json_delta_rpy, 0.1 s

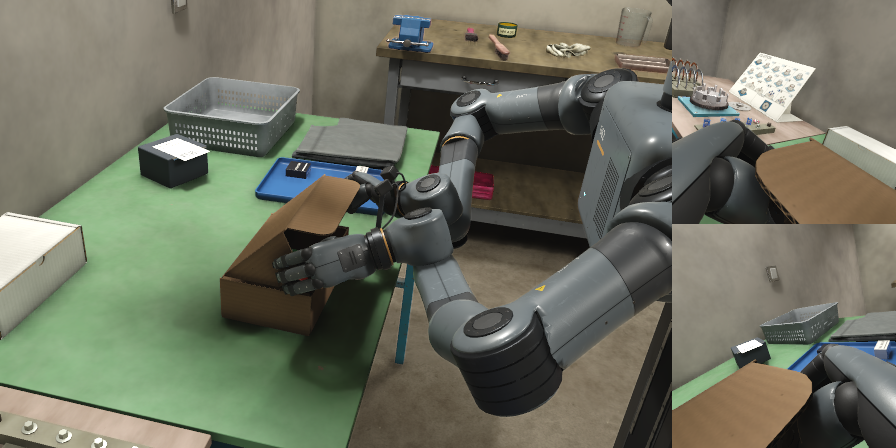R 567 -102 979, 81 15 -56, 29 -94 16, 0, tips 17 36 123, 24 56 125, 6 50 123, -13 47 120. L 587 112 981, 78 -31 -55, -46 -87 -16, 0, tips 17 -42 123, 25 -60 125, 6 -55 124, -13 -56 120. Base. Camera 380 963 1548, 14 -86 -49, -98 -18 5

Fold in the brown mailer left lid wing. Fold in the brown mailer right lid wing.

{"right": {"position": {"x": 0.8, "y": -2.7, "z": 1.0}, "rotation": {"roll": -0.3, "pitch": -0.3, "yaw": 0.8}, "thumb": {"thumb_x": 1.0, "thumb_y": -4.0, "thumb_z": 1.0}, "index": {"index_x": 1.0, "index_y": 6.0, "index_z": 2.0}}, "left": {"position": {"x": -0.2, "y": 1.1, "z": 0.2}}}
